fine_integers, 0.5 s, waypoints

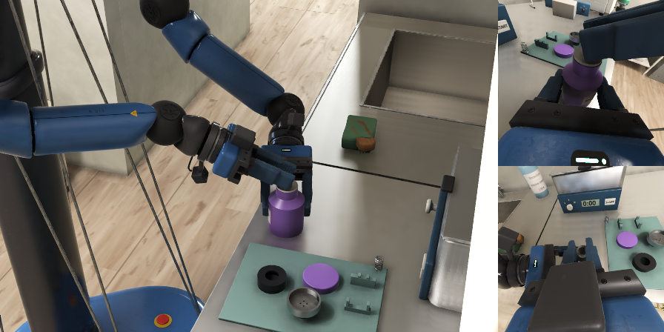R 445 -75 119, 91 10 -40, 11 -99 0, 20. L 446 -71 46, 19 -93 -31, -98 -20 0, 63. Base. Camera 601 -983 799, -19 79 -58, 97 23 -1
44493,-7545,11884,-25786,-1346,-16784,1986,44624,-7138,4581,16092,-13117,11669,6275,0,0,0

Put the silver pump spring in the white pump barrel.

44536,-7631,11757,-25850,-1270,-16733,3186,44652,-7118,4457,16035,-13104,11683,5697,17,17,2
